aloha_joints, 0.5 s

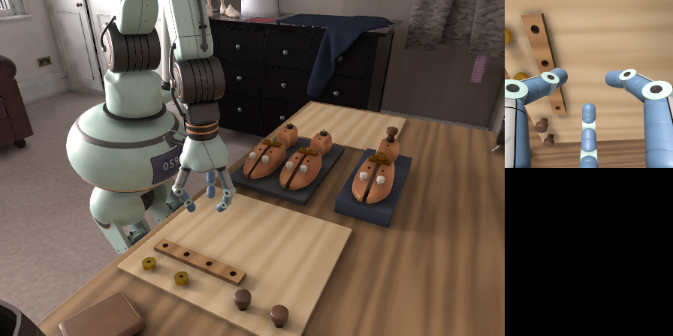R joints 28 22 127 10 24 -93, 319 -182 106, 0 0 -100, 55 83 1, 48, tips 0 -36 147, 26 15 147, -26 15 147. Torso joints 281. Base. Camera 701 -684 538, -42 76 -49, 88 48 0
[0.497, 0.383, 2.224, 0.167, 0.423, -1.628, 0.34, 0.000, -0.036, 0.147, 0.026, 0.015, 0.147, -0.026, 0.015, 0.147, 0.281, 0.000, 0.000, 0.000]

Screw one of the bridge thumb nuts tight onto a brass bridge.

[0.612, 0.515, 2.066, 0.172, 0.464, -2.091, 0.20, 0.000, -0.024, 0.145, 0.016, 0.010, 0.144, -0.017, 0.010, 0.144, 0.281, 0.000, 0.000, 0.000]
